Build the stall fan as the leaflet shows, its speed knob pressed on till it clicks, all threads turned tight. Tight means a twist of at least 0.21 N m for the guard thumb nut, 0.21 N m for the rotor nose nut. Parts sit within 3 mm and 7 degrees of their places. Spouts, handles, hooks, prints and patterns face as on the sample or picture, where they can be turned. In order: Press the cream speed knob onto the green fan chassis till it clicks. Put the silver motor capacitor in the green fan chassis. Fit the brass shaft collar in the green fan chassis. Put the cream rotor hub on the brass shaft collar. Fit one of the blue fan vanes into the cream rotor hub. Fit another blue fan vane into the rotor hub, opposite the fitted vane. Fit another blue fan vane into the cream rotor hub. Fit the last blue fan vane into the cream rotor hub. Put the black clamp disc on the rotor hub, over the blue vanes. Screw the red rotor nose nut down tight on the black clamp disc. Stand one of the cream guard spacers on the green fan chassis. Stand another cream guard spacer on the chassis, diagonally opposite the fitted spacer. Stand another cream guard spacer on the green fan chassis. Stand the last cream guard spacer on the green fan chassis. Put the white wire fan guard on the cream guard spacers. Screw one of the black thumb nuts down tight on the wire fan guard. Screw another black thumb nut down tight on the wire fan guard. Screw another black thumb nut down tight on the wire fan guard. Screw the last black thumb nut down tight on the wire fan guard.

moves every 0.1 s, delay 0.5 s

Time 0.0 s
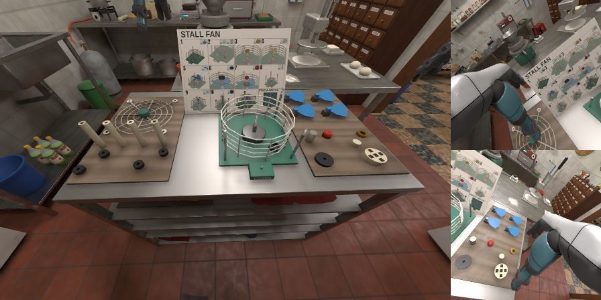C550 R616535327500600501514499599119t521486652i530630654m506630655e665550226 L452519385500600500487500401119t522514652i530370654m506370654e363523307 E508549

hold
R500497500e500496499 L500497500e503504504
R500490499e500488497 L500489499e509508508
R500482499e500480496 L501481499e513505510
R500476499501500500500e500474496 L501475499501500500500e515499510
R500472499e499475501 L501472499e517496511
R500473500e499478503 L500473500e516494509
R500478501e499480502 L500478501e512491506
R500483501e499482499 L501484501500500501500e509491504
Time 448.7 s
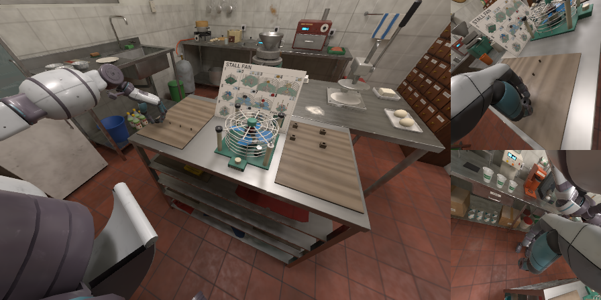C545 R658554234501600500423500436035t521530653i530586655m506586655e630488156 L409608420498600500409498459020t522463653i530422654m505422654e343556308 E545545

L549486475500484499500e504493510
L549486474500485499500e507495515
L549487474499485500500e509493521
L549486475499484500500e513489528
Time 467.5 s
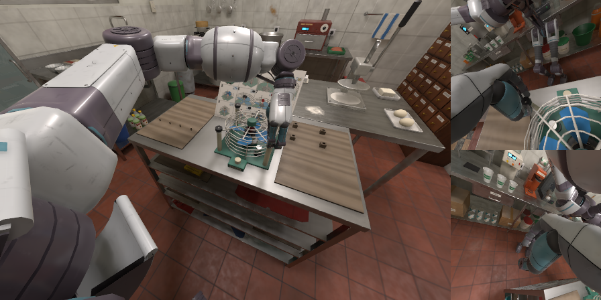C545 R658554234501600500423500436035t521530653i530586655m506586655e630488157 L540588351501600500515499599020t521462653i530421654m505423654e437527374 E545545

L499500500500486501500t500505500i500495500m500492500
L499500500500474500500i500497500m500494500
L499500500500464500500m500498500e470501500
L499500499500458500500i500501500
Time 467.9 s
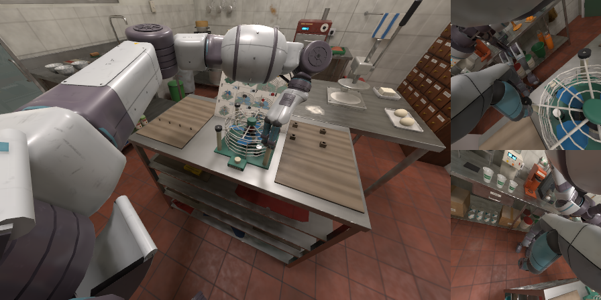C545 R658553234501600500423500436035t521530653i530586655m506586655e630488156 L540587351501600500562500578023t522464653i530418655m505421654e450525374 E545545

L499499499500455499500
L499500499499454499500e453503495
L500499499499454499500
L500499499499455499500e452500490
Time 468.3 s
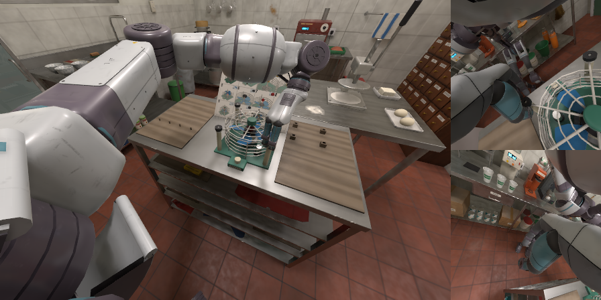C545 R658553234501600500423500436035t521530653i530586655m506586655e630488156 L540587351500600501548499587034t521468653i530414655m505414654e447525374 E545545

L499500499500455498500
L500500500500455498500e455498487
L500499499500457498500
L500499499500459498500
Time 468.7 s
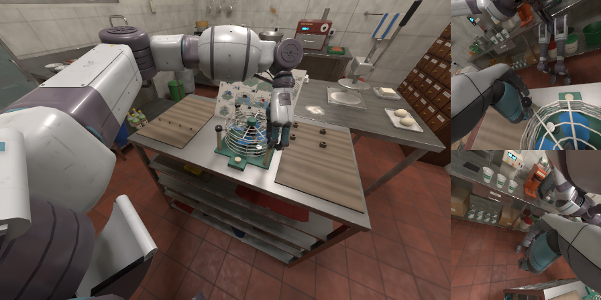C545 R658553234500600500423500436035t521530653i530586655m506586655e630488156 L540588351499600501487498599034t521469653i530415655m505415654e431526373 E545545

L501499499500462499500
L501499499499464499500
L501500499500465499500e485494494
L501500499501465499500
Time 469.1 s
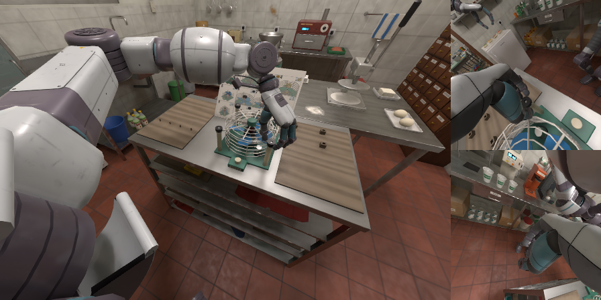C545 R658554234500600500423500436035t521530653i530586655m506586655e630488156 L540588351498600502429498571034t521469653i530415655m505415654e413526369 E545545

L501499499501465499500
L500500499500464499500
L500500500500463499500
L501500500501461500500
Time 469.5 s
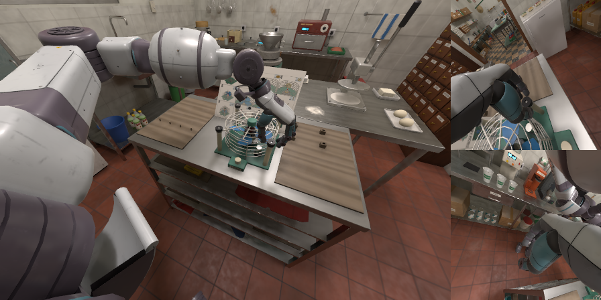C545 R658554234501600500423500436035t521530653i530586655m506586655e630488156 L541588351498600501402498522034t521469653i530415655m505415654e403526365 E545545

L502500500501458500500
L502500500501455500500
L502500500501454501500e552485514
L502499500501455501500
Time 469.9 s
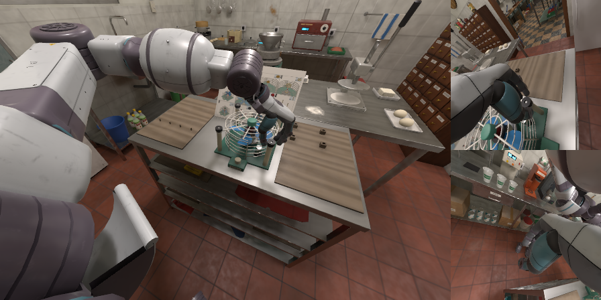C545 R658554234501600500423500436035t521530653i530586655m506586655e630488157 L541587351499600501405499470034t521469653i530415655m505415654e402524365 E545545

L501499500501455501500e560484508
L501500500501455502500
L501499500501455502500e558478501
L501499500501455502500e556461494
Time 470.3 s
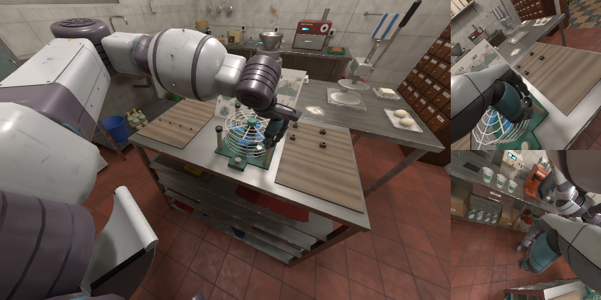C545 R658554234501600500423500436035t521530653i530586655m506586655e630488157 L541587351501600500439500421034t521469653i530415655m505415654e414522369 E545545

L501499501501454502500e550456490
L501499501501458502500t500497500i500504500m501503500e543466489
L500499501500466502500t500496500i500506500m501505500e530481492
L500499501500477501500i500506500m500505500e519487494
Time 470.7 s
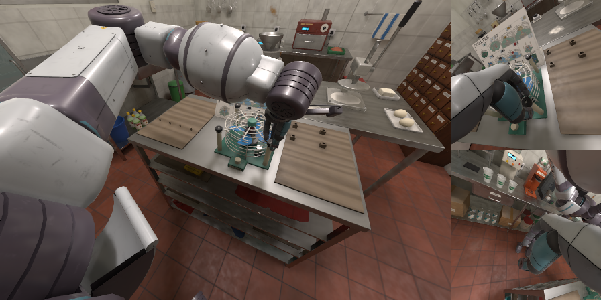C545 R658554234501600500423500436035t521530653i530586655m506586655e630488157 L542587350502600500499500400034t521469653i530415655m505415654e437516372 E545545

L499499501500489501500t500497500i500506500m500505500
Lt500497500i500506500m500505500
L500500499t500501500i500501499m500505500
L500500499500500500500m500505500
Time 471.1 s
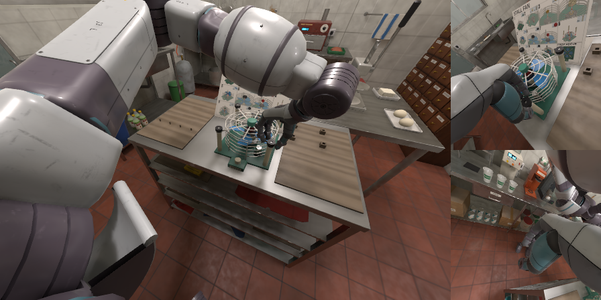C545 R658554234501600500423500436035t521530653i530586655m506586655e630488157 L542588351501600501559500419032t521468653i530416655m506415654e456502369 E545545

Lt500496499i499506498m500501499
L500500500500506500500t501489498i499510498m500502498
L501500499500516500500t501483496i499514497m500504498
L501500499500528500500t501483495i500514496m500505498e484497500
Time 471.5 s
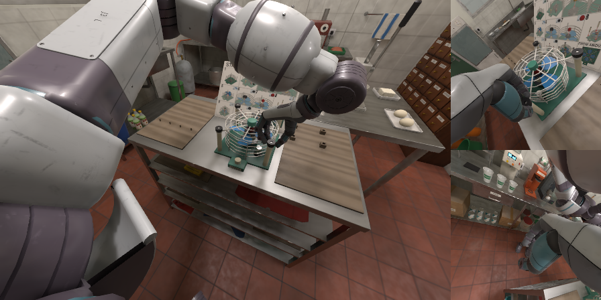C545 R658554234501600500423500436035t521530653i530586655m506586655e630488156 L542587351500600501574501433023t522465653i530422655m506422654e461499368 E545545

L500500499500538500500
L500500499500543500500t501484496e464498501
L500500499500545499500
L500500499500545499500m501505498e447522505
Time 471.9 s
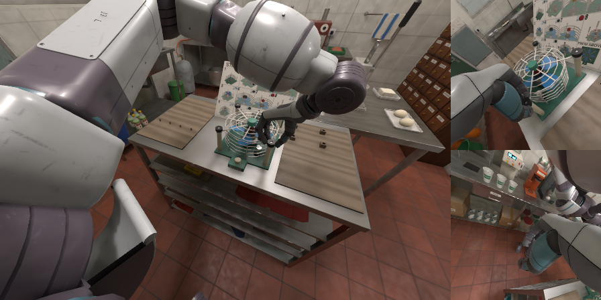C545 R658554234501600500423500436035t521530653i530586655m506586655e630488156 L542587351500600501572501431021t522464653i530423655m506424654e460499368 E545545

L499501499499545499500
L499501500499545499500e438537501
L499500499499545499500
L499501500499545499500
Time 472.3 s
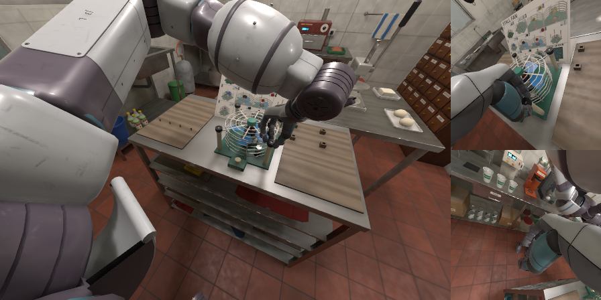C545 R658554234501600500423500436035t521530653i530586655m506586655e630488156 L542587351499600501530501405019t522463653i531424655m505424654e451498368 E545545

L499501500499545498500
L499501500499543498500e457516488
L499501500499540499500
L499500500499537499500
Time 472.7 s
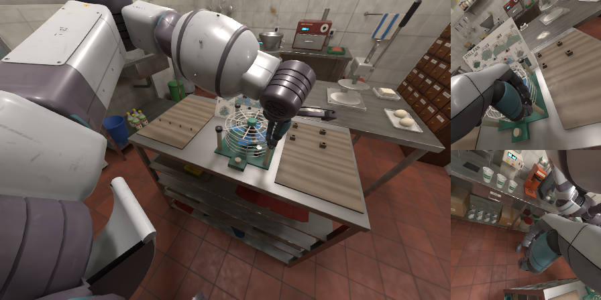C545 R658554234501600500423500436035t521530653i530586655m506586655e630488156 L542587350499600501466501406019t521463653i531424655m506424654e428508369 E545545

L500501501498535499500
L500500501498533499500e493504498
L500500501499533499500
L500501501499533500500e504512504
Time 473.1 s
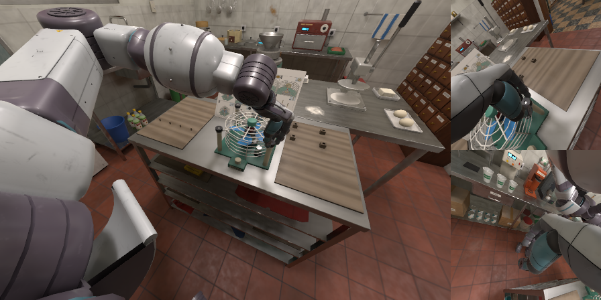C545 R658554234501600500423500436035t521530653i530586655m506586655e630488156 L542587350499600502416500446019t521463653i531424655m506424654e408518366 E545545

L500501501499533500500e511521507
L500501501499535500500
L500501501499538500500
L500501501499541501500
